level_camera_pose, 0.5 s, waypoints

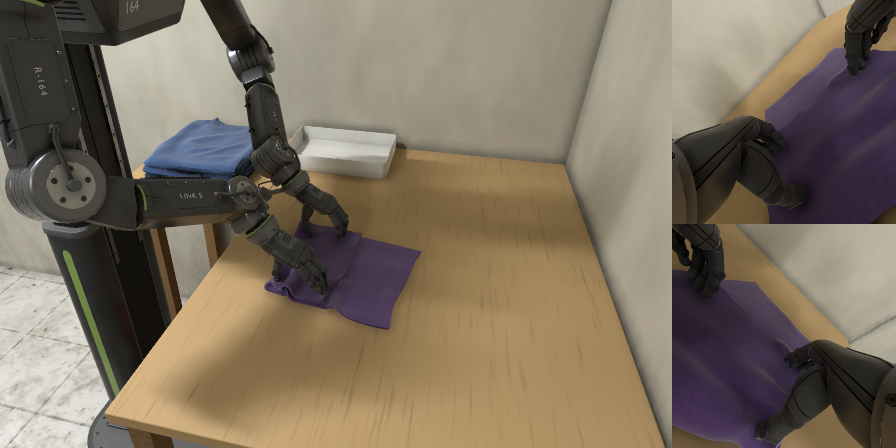R -67 594 727, 7 100 -2, 97 -7 -25, 81, tips 13 -6 103, 18 89 104, 4 88 105, -10 90 102, -23 87 86. L -23 591 880, 11 99 -3, -95 11 29, 55, tips 12 -6 104, 18 -73 105, 3 -73 105, -11 -74 103, -24 -74 92. Base. Camera 612, 0 54 84, 100 0 0
R483648432507600498597493475081t500500500i500500500m500500500r500500500l500500500 L494648470511599497405511529055t500500500i500500500m500500500r500500500l500500500 B500500500

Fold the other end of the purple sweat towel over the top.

R481648432512599497596488477081t501499500m499501500r500500501l499501499 L493648470514599496405514529054t501500501l500501500
